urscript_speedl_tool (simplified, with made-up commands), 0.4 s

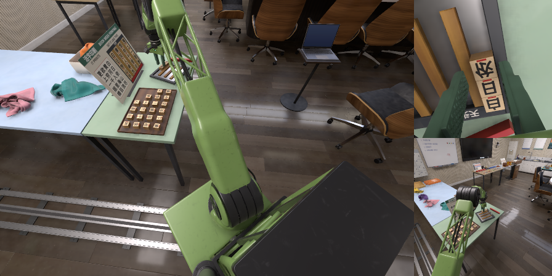R -316 624 1047, 0 100 0, -91 0 42, 37. Base. Camera 669, 0 82 57, 100 0 0

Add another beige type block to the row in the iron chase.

speedl(in_tool([0.144, -0.048, -0.052, -0.01, -0.01, -0.82]), a=5)
rq_move(164)
set_base([0.000, 0.000, 0.000])
